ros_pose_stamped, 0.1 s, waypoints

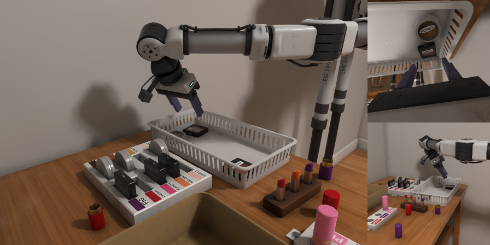R 712 -352 85, -54 -3 -84, 5 -100 1, 65. Camera 1246 111 316, -69 -63 -36, -66 75 -3
pose: {position: {x: 0.7115, y: -0.3523, z: 0.0850}, orientation: {x: 0.960, y: 0.024, z: -0.280, w: 0.011}}
gripper: {position: 0.0649}

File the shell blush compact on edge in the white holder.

pose: {position: {x: 0.7016, y: -0.3531, z: 0.0770}, orientation: {x: 0.951, y: 0.027, z: -0.307, w: 0.007}}
